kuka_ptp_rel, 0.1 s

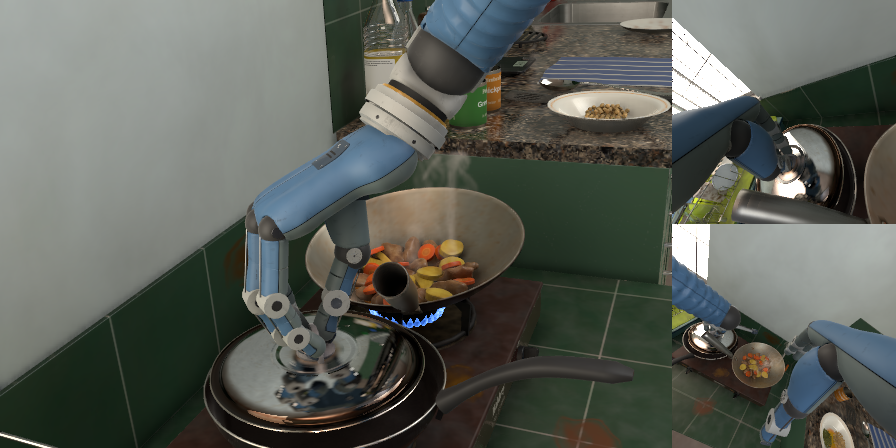R joints 153 50 40 127 -95 -57 71, 589 -285 471, 0 0 -100, 100 0 0, 154, tips 26 -17 196, 37 167 199, 7 168 200, -22 168 194. L joints 103 -17 25 56 -79 -59 108, 843 40 141, 0 13 -99, -78 -62 -8, 0, tips 27 -61 197, 37 -86 200, 7 -87 200, -22 -83 194. Torso joints 288. Camera 492 677 551, 41 -83 -38, -91 -41 -7

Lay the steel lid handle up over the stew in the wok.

L: PTP_REL {A1 -0.28, A2 0.05, A3 0.11, A4 -1.13, A5 -0.15, A6 0.65, A7 -1.93}
